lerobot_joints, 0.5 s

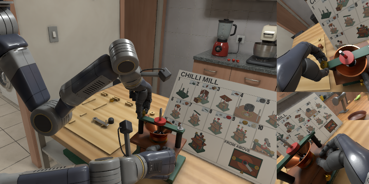R joints 66 -19 -62 98 38 -32 16, 512 -36 987, 44 80 -41, 88 -48 1, 0, tips 19 35 124, 17 55 124, 6 44 73, -10 40 64, -21 40 58. L joints -37 36 5 93 -44 -114 58, 484 72 1063, -1 -1 -100, -66 -75 1, 18, tips 15 -30 124, 23 -62 125, 7 -63 124, -10 -42 57, -22 -41 52. Torso joints 703. Base. Camera 269 -473 1392, 31 86 -40, 94 -33 3
{"right_j1.pos": 65.6, "right_j2.pos": -19.0, "right_j3.pos": -61.8, "right_j4.pos": 98.4, "right_j5.pos": 37.6, "right_j6.pos": -31.9, "right_j7.pos": 15.5, "right_grip.pos": 0, "right_thumb_x.pos": 18.6, "right_thumb_y.pos": 34.6, "right_thumb_z.pos": 123.7, "right_index_x.pos": 17.3, "right_index_y.pos": 55.1, "right_index_z.pos": 123.8, "right_middle_x.pos": 6.3, "right_middle_y.pos": 43.8, "right_middle_z.pos": 72.8, "right_ring_x.pos": -9.7, "right_ring_y.pos": 40.1, "right_ring_z.pos": 64.4, "right_little_x.pos": -21.5, "right_little_y.pos": 39.5, "right_little_z.pos": 58.4, "left_j1.pos": -37.3, "left_j2.pos": 36.1, "left_j3.pos": 5.4, "left_j4.pos": 92.5, "left_j5.pos": -43.9, "left_j6.pos": -114.4, "left_j7.pos": 57.7, "left_grip.pos": 19, "left_thumb_x.pos": 14.7, "left_thumb_y.pos": -29.6, "left_thumb_z.pos": 123.9, "left_index_x.pos": 23.1, "left_index_y.pos": -62.2, "left_index_z.pos": 124.8, "left_middle_x.pos": 6.7, "left_middle_y.pos": -62.6, "left_middle_z.pos": 124.3, "left_ring_x.pos": -10.3, "left_ring_y.pos": -41.9, "left_ring_z.pos": 56.8, "left_little_x.pos": -21.5, "left_little_y.pos": -40.9, "left_little_z.pos": 51.6, "t1.pos": 702.7, "forward.pos": 0.0, "left.pos": 0.0, "turn_left.pos": 0.0}

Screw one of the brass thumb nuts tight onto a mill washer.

{"right_j1.pos": 66.3, "right_j2.pos": -18.6, "right_j3.pos": -62.4, "right_j4.pos": 97.3, "right_j5.pos": 36.7, "right_j6.pos": -32.0, "right_j7.pos": 15.9, "right_grip.pos": 3, "right_thumb_x.pos": 15.5, "right_thumb_y.pos": 33.3, "right_thumb_z.pos": 124.0, "right_index_x.pos": 15.4, "right_index_y.pos": 60.0, "right_index_z.pos": 125.3, "right_middle_x.pos": 6.3, "right_middle_y.pos": 43.8, "right_middle_z.pos": 72.9, "right_ring_x.pos": -9.8, "right_ring_y.pos": 40.5, "right_ring_z.pos": 64.0, "right_little_x.pos": -21.3, "right_little_y.pos": 39.5, "right_little_z.pos": 58.5, "left_j1.pos": -25.6, "left_j2.pos": 26.4, "left_j3.pos": 6.7, "left_j4.pos": 108.2, "left_j5.pos": -10.3, "left_j6.pos": -98.0, "left_j7.pos": 8.0, "left_grip.pos": 3, "left_thumb_x.pos": 16.2, "left_thumb_y.pos": -40.3, "left_thumb_z.pos": 121.2, "left_index_x.pos": 22.5, "left_index_y.pos": -58.9, "left_index_z.pos": 123.9, "left_middle_x.pos": 6.4, "left_middle_y.pos": -58.7, "left_middle_z.pos": 122.9, "left_ring_x.pos": -10.6, "left_ring_y.pos": -42.1, "left_ring_z.pos": 56.5, "left_little_x.pos": -21.1, "left_little_y.pos": -41.0, "left_little_z.pos": 51.4, "t1.pos": 701.9, "forward.pos": 0.0, "left.pos": 0.0, "turn_left.pos": 0.0}
